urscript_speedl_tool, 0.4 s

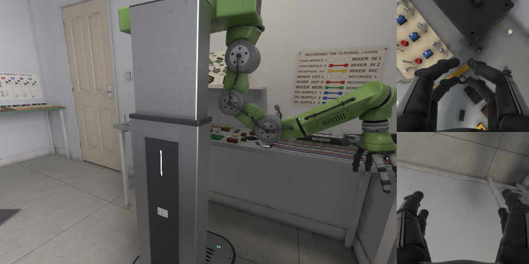R 565 266 526, 18 98 -9, 23 5 97, 126, tips 18 -74 147, 18 74 147, -18 74 147, -18 -74 147. L -278 194 1527, -20 87 46, 92 0 40, 10, tips 18 13 146, 18 -13 147, -18 -14 147, -18 14 147. Base. Camera 1107, 1 24 97, 100 -2 0

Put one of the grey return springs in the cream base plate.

speedl(in_tool([0.000, 0.000, 0.000, 0.00, 0.00, 0.00]), a=5) # right
rq_move(0) # right
set_thumb([0.000, 0.000, 0.000]) # right
set_index([0.000, 0.000, 0.000]) # right
set_middle([0.000, 0.000, 0.000]) # right
set_ring([0.000, 0.000, 0.000]) # right
speedl(in_tool([0.000, 0.000, 0.000, 0.00, 0.00, 0.00]), a=5) # left
rq_move(233) # left
set_thumb([0.000, 0.000, 0.000]) # left
set_index([0.000, 0.000, 0.000]) # left
set_middle([0.000, 0.000, 0.000]) # left
set_ring([0.000, 0.000, 0.000]) # left
set_base([-0.022, 0.019, 0.000])
